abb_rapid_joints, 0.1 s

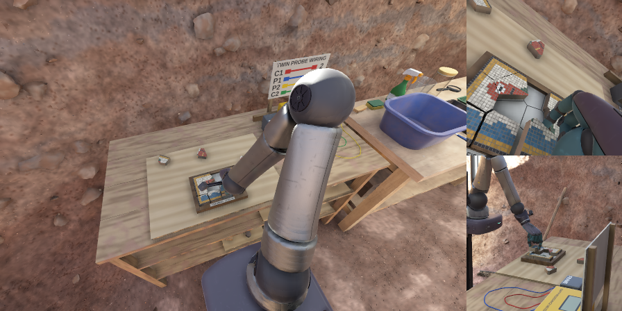R joints 32 33 37 136 44 -31 -44, 434 8 83, 0 0 -100, 99 -16 0, 28, tips 15 17 124, 15 75 125, 7 45 62, -10 42 56, -22 41 51. Torso joints 740. Base. Camera 15 127 783, 62 -23 -75, -34 -94 0
MoveAbsJ [32.2,33.4,37.3,136.4,43.6,-31.2,-44.1], vmax, fine, tool0;
g_MoveTo 27.8;
Set_thumb [14.7,17.1,124.1];
Set_index [14.7,74.6,125.3];
Set_middle [6.5,45.2,62.2];
Set_ring [-10.0,42.1,56.1];
Set_little [-21.8,41.3,51.1];
Set_torso [740.0];
Set_base [0.0,0.0,0.0];

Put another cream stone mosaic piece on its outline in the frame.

MoveAbsJ [32.1,33.8,37.3,136.3,43.4,-31.4,-44.0], vmax, fine, tool0;
g_MoveTo 12.8;
Set_thumb [16.7,36.8,120.2];
Set_index [17.0,55.3,121.2];
Set_middle [6.6,44.5,62.7];
Set_ring [-10.5,41.6,56.6];
Set_little [-21.4,41.3,51.0];
